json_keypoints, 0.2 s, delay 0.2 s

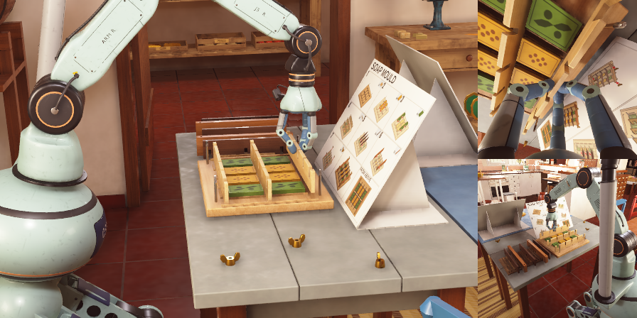R 508 11 84, -4 -6 -100, 100 -1 -4, 3, tips 0 -13 146, 6 5 143, -5 5 143. Base. Camera 209 -1676 622, 9 95 -31, 99 -10 -3
{"arm": {"points": [513.3, 18.1, 203.8, 496.9, 11.1, 84.6, 519.5, 11.0, 83.6], "thumb": [0.0, -13.4, 145.6], "index": [5.6, 4.9, 143.0], "middle": [-4.8, 5.1, 143.4]}, "base": [0.0, 0.0, 0.000]}

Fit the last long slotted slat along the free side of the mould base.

{"arm": {"points": [513.8, 18.9, 196.8, 496.4, 10.3, 77.7, 521.5, 9.9, 76.8], "thumb": [0.0, 4.8, 135.1], "index": [-11.4, -6.4, 129.9], "middle": [12.6, -6.7, 129.4]}, "base": [0.1, -0.2, 0.000]}
